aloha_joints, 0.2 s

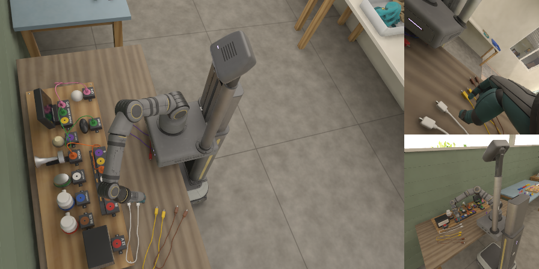R joints -10 56 50 81 -7 75 -113, 312 336 109, 0 0 -100, -97 25 0, 16, tips 13 19 104, 13 60 105, 5 36 63. Torso joints 580. Base. Camera 416 755 1556, -29 -40 -87, -94 31 17
[-0.168, 0.971, 0.873, 1.410, -0.117, 1.304, -1.966, 0.20, 0.013, 0.019, 0.104, 0.013, 0.060, 0.105, 0.005, 0.036, 0.063, 0.580, 0.000, 0.000, 0.000]

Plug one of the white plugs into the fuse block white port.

[-0.239, 1.067, 0.841, 1.348, -0.167, 1.293, -2.009, 0.21, 0.013, 0.019, 0.104, 0.013, 0.060, 0.106, 0.005, 0.036, 0.063, 0.580, 0.000, 0.000, 0.000]
